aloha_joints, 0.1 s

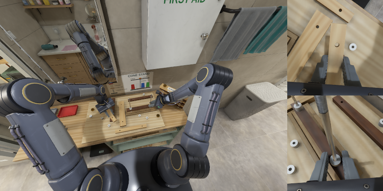R joints 12 41 -8 109 67 33 40, 498 -170 72, 36 61 -70, 86 -50 0, 24. L joints -8 39 -3 98 -14 56 45, 445 153 113, -18 -9 -98, -48 88 1, 25. Torso joints 512. Base. Camera 49 -16 743, 63 -13 -76, -20 -98 0
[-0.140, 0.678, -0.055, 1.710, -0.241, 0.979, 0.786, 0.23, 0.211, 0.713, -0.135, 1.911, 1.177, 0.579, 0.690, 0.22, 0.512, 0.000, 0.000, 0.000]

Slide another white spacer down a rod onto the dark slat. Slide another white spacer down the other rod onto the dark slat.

[-0.233, 0.665, -0.044, 1.713, -0.184, 0.971, 1.020, 0.15, 0.210, 0.713, -0.136, 1.911, 1.177, 0.577, 0.691, 0.29, 0.513, 0.000, 0.000, 0.000]
